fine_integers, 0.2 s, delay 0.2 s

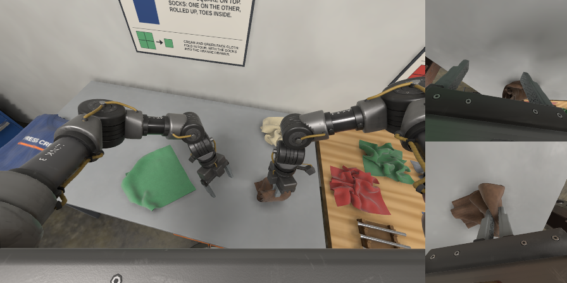R 364 -243 895, -24 -4 -97, -96 -16 25, 10. L 401 -36 878, -33 -38 -86, 74 -67 1, 100. Base. Head 0 54. Camera 123 0 1561, 58 0 -81, 0 -100 0
36404,-24273,89461,22402,-19049,-2336,1042,40069,-3580,87833,25962,11536,-6951,9950,0,0,0,11,9497

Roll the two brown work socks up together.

38579,-23721,89219,22124,-17140,-3378,531,40057,-3599,87834,25962,11535,-6952,9950,1,0,1,21,9490
